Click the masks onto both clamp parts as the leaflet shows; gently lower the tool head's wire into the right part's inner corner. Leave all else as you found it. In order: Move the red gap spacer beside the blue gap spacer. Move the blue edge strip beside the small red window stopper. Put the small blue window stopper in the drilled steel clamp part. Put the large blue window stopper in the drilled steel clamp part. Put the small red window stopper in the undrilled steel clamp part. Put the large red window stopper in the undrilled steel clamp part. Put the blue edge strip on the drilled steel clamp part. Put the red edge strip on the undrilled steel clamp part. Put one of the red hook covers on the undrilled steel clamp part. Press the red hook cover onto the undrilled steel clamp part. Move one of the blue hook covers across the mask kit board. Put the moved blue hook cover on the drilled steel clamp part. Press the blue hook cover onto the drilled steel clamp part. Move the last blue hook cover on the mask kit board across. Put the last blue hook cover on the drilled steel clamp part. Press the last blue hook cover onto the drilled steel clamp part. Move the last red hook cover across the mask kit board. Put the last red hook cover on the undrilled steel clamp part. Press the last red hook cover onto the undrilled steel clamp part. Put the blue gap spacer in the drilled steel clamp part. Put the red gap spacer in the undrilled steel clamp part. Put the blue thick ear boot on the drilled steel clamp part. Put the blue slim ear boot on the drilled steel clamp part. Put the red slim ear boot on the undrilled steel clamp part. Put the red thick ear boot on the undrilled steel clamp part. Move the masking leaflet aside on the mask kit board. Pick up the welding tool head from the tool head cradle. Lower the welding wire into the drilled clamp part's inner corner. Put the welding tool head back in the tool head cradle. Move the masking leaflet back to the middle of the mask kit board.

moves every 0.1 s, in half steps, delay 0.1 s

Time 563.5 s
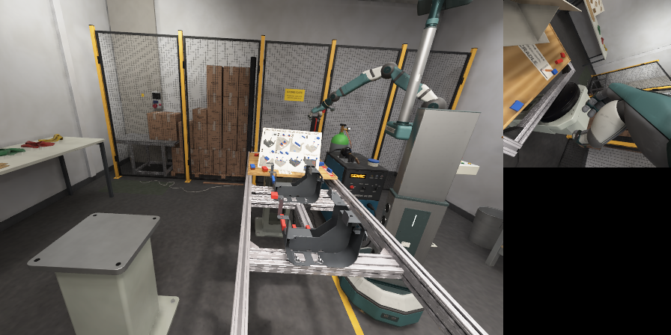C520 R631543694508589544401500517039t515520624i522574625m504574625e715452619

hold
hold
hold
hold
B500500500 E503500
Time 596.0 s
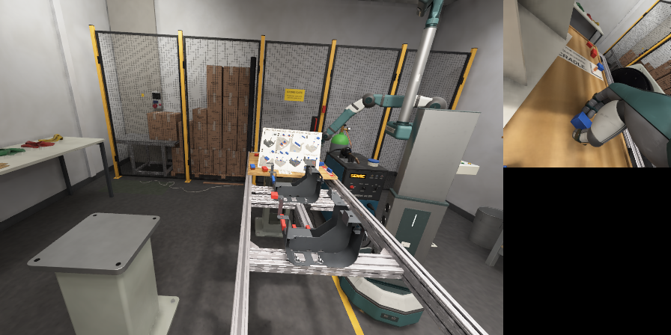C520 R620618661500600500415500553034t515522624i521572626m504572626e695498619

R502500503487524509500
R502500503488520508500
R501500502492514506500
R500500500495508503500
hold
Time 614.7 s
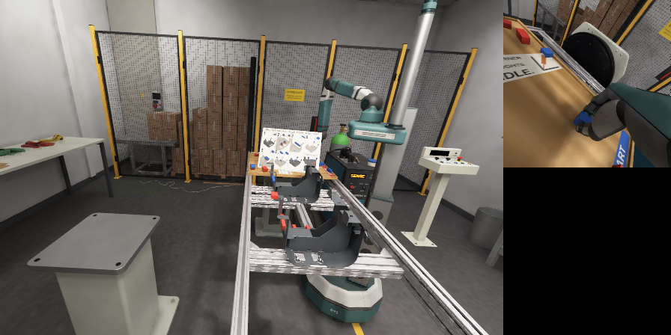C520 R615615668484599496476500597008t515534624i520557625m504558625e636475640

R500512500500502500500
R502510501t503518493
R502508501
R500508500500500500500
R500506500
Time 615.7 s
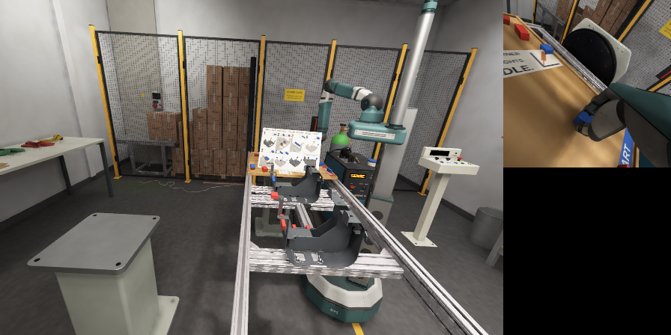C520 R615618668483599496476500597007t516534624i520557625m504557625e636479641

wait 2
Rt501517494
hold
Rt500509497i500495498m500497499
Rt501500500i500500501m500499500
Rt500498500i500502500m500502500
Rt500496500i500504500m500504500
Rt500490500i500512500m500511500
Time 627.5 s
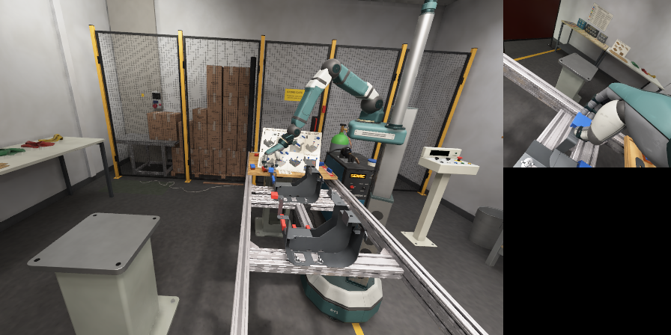C520 R531593523500598480400500500023t515527624i521565625m504565625e599464548

R500506500
R500504500
R500506500
R500506500
R502506501
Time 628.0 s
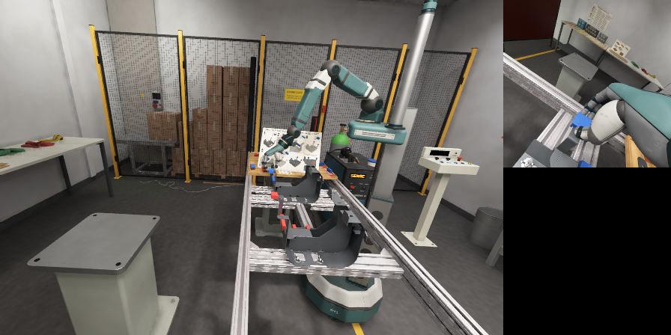C520 R531594523500598480400500500022t515527624i521565625m504565625e598465548

R502506501
R502508501
R500500500500500500500
hold
hold
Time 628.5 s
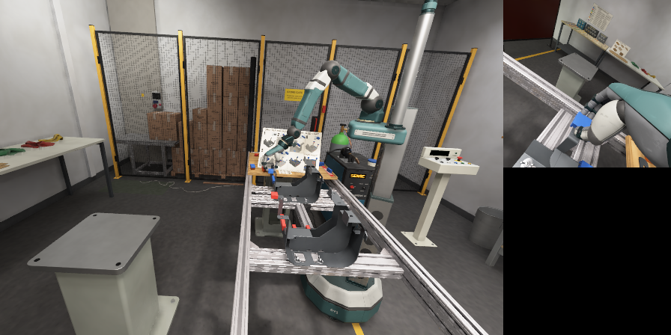C520 R531594523500598480400500500023t515527624i521564625m504565625e598465548

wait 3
Rt502518495i500488497m501493497
R502502501t501509498i500494499m500497499
Rt500499500i500501500m500501500
Rt500497500i500502500m500502500
Rt500496500i500504500m500504500
Rt500493500i500508500m500508500
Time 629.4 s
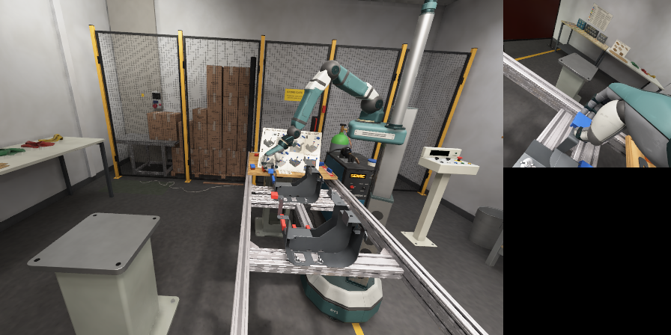C520 R531594523500598480400500500026t515525624i521566626m504567625e598465548

Rt500495500i500508500m500508500
R500498500i500505500m500505500
Ri500501500m500501500
R500488500
R500474500
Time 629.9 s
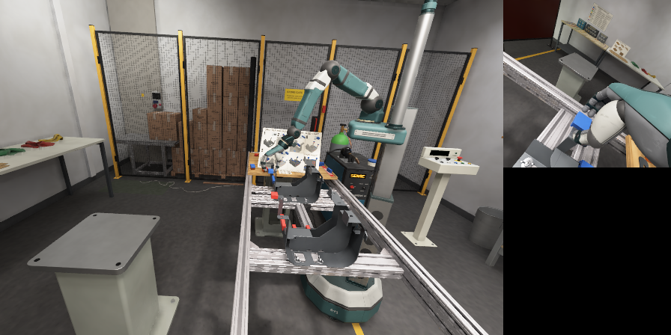C520 R531594523500598480400500500040t515520624i521574626m504574625e599464548

R486474500
R464486500
R461500501501502498500
R478510500
R496512499
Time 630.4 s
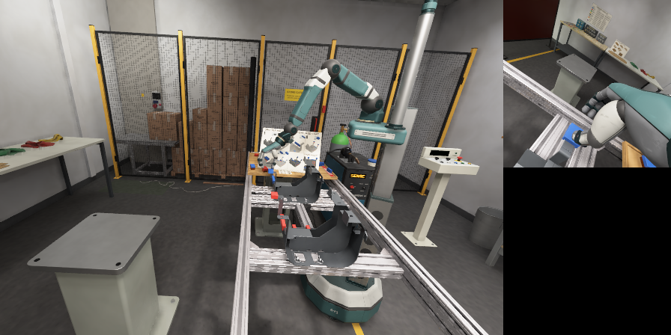C520 R525591523500598480400501501039t515520624i521574626m504574625e598465548

R503514499
R502518501
R500522500t501500501
R500524500
R503526499
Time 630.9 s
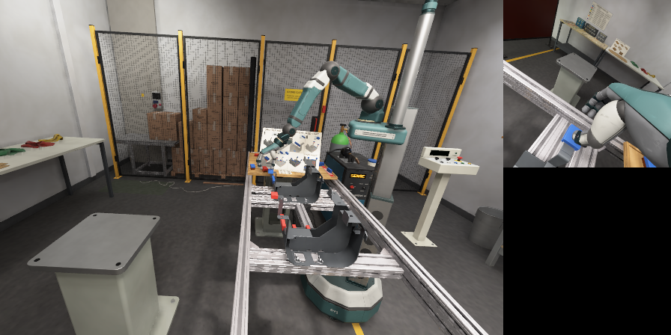C520 R525592523501598480400501501040t514519624i521574626m504574625e598466548

R503528499
hold
R502518501t502500501
R502502501
R502496501
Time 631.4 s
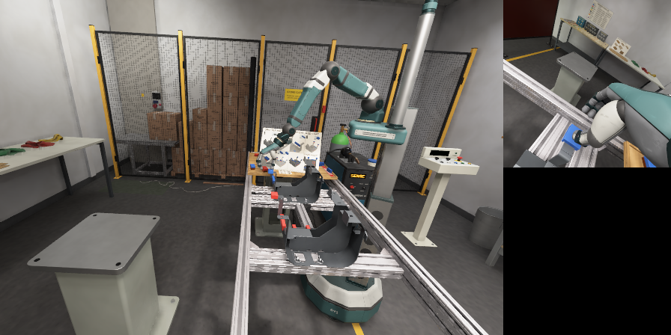C520 R525592523502598480400502501038t514521624i521574626m504574625e598465548

hold
Rt501499500
Rt499500500
hold
R500482500
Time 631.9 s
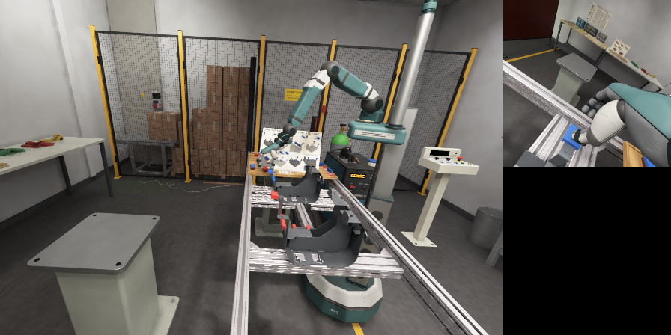C520 R525591523500598480400501501039t516520625i521574626m504574625e598465548

R500454500
R500420500
R500394500
R502380501500500500500
R501376503
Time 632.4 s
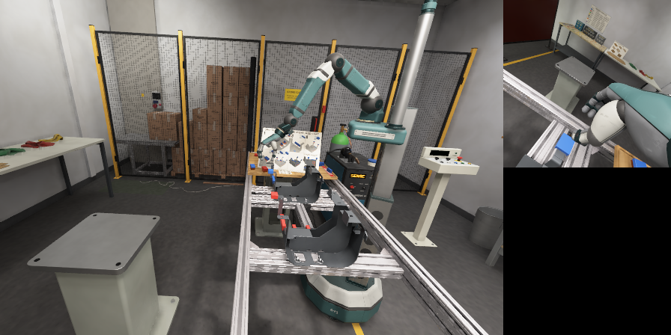C520 R525576523500598480400500501039t515520625i521574626m504574625e604454550

R494386520502500501500
R486400548506502502500
R476430577509504501500
R470466602511504502500
R468490615512506503500
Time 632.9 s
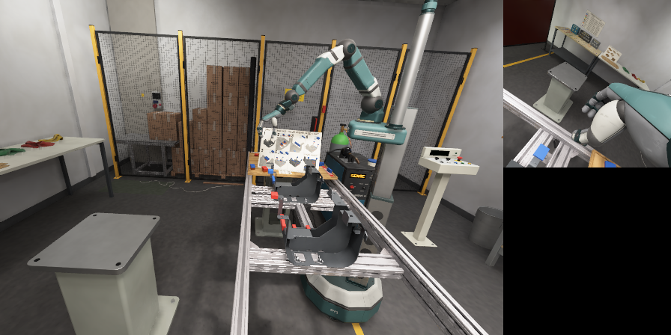C520 R522547535498599484400498503039t515520625i521574626m504574625e617438559

R470498619512506503500
R475500622514504504500
R481500624514504504500
R488500626513506502500
R492500626513506502500
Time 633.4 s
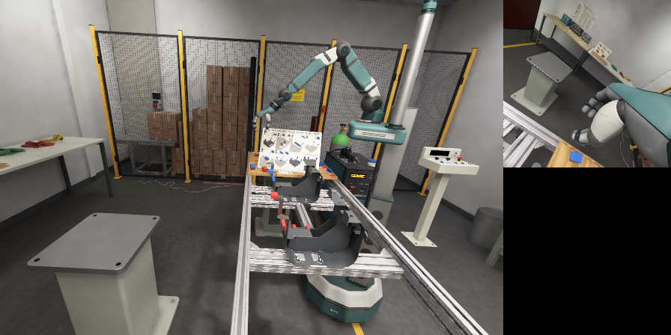C520 R515547567494600496400495507039t515520625i521574626m504574625e615440570

R496500627513506502500
R502500625514506500500
R508500627514504500500
R514500626514504500500
R519500625514506500500
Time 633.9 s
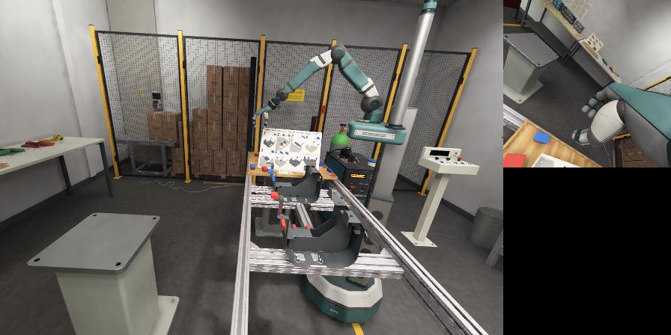C520 R515547600495599509401493511039t515520625i521574626m504574625e615441582

R524500625514506500500
R529500624514506497500
R533500622514506497500
R540500619514506497500
R545500618514506497500
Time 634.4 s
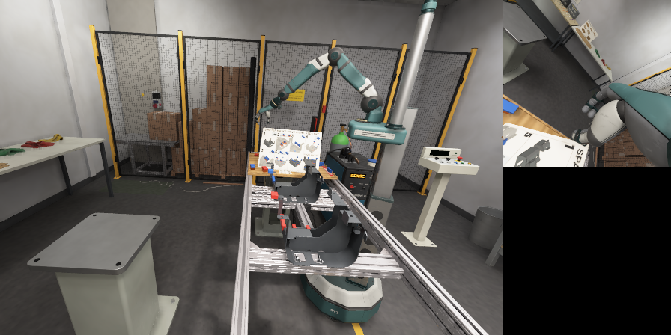C520 R523547633497598522402493516039t515520625i521574626m504574625e617442593

R549500615515506495500
R550500614513506494500
R556500613513506494500
R562500610513506494500
R567502606513506494500
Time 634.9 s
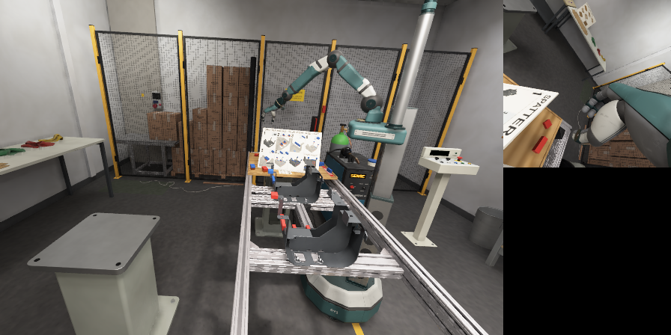C520 R536547663503594533402496521039t515520625i521574626m504574625e622444604

R570502605512506493500
R567520599512506493500
R560548587512504493500
R543580562508504495500
R523604531504502498500
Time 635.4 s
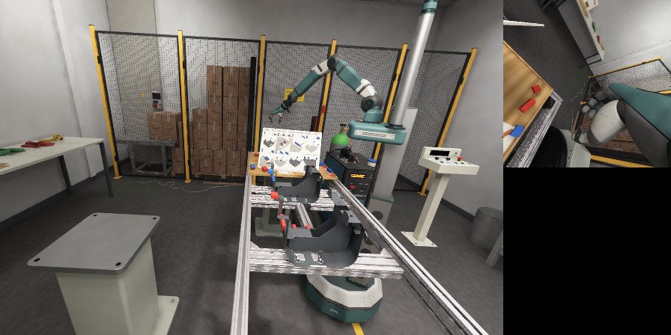C520 R553554688510590543403499525039t515520625i521574626m504574625e624450615

R508620510
R502624501
R500624500
R500624500
R501612498
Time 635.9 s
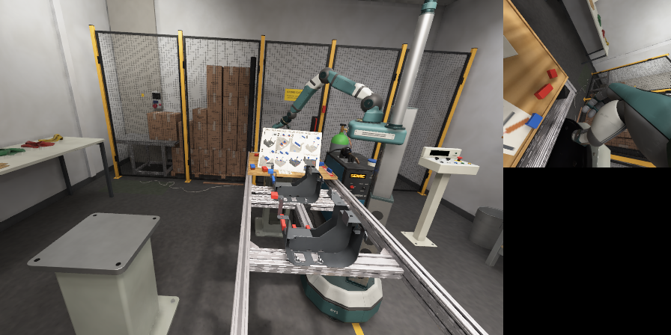C520 R555586691511590543403500526039t515520625i521574626m504574625e617472625

R499596497
R499570497
R499548497
R499526497
hold
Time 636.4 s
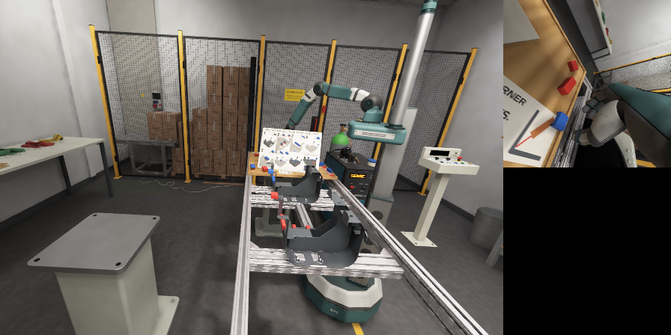C520 R555606691511590543403500526039t515520625i521574626m504574625e614485627

hold
R500502500
R500510500t500495500i500505500m500505500
R500520500498502499500
R500530500
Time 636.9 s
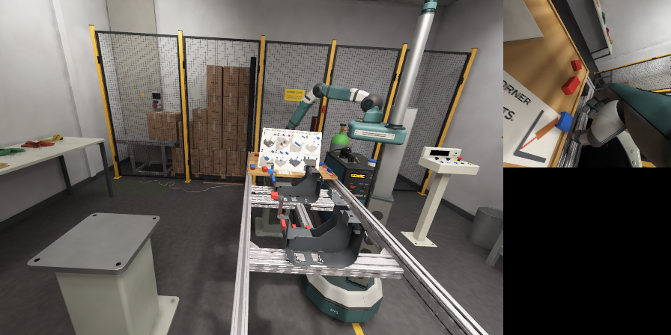C520 R555608690511590543403500526043t515518625i521576626m504576625e614487628

R500536500
R501536498
R501530498
R500520500
R500514500
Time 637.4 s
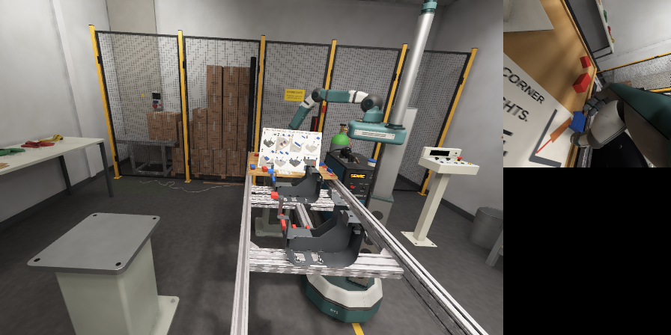C520 R555617690512590542404500526048t515515625i521579626m504579625e613496628

hold
hold
hold
Rt500508500i500494500m500495500
hold
Ri500494500m500495500
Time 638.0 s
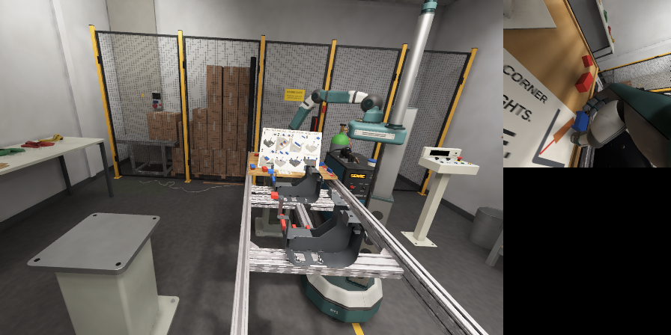C520 R555618690512590542404500526039t515520625i521574626m504575625e613496628

Rt500506500i500494500m500495500
Rt500506500i500494500m500495500
Ri500493500m500495500
Rt500500499i500493499m500500499
Rt500509498i500495499m501497499
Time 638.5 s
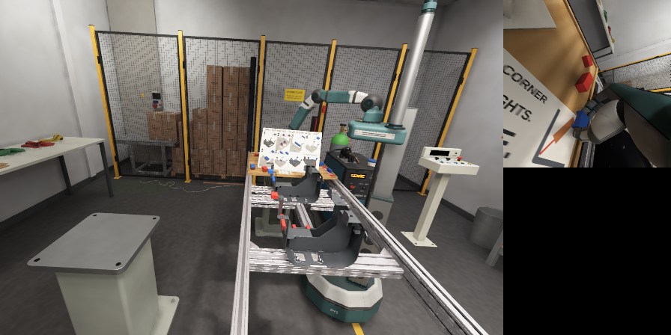C520 R555618690512590542404500526031t515524625i521568626m504571626e613496628

Rt501518495i500492497m501495498
Rt502525493i499489496m500493498
R500488500t502522493i499488496m500493498
R502464501t502521494i499487496
R523450498500504500500t502520494
